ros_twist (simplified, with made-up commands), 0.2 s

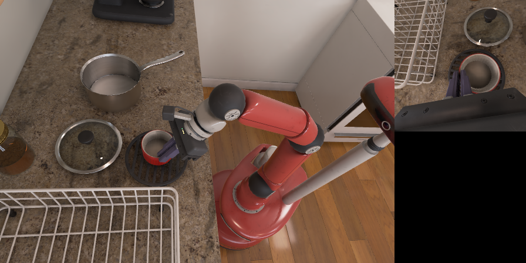R 403 -265 1003, 51 -29 -81, -49 -87 0, 5. Camera 606 -81 1556, -49 -26 -83, -65 75 15

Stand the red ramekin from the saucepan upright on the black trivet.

twist: {linear: {x: -0.003, y: -0.007, z: -0.001}, angular: {x: 0.00, y: 0.00, z: 0.00}}
gripper: {position: 0.000}
